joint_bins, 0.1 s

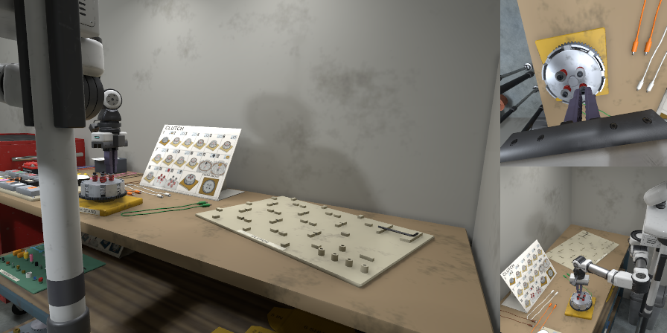R joints -100 96 92 124 85 85 59, 555 245 124, 0 -2 -100, 99 13 0, 8. Torso joints 679. Base. Camera -174 -592 299, 90 42 -14, 43 -90 4

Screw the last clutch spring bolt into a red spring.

128 126 127 128 129 130 167 1 128 128 128 128
